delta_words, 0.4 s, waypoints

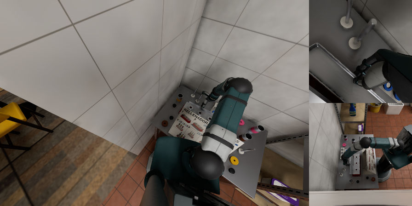R 458 871 465, -36 80 -48, 48 60 64, 0, tips 14 40 124, 23 54 125, 5 53 125. Base. Camera 931, 0 86 51, 100 0 0

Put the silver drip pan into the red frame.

R left 19 down 3 near 25 tipaway 0t500516494i498492497m500491495 B500500500
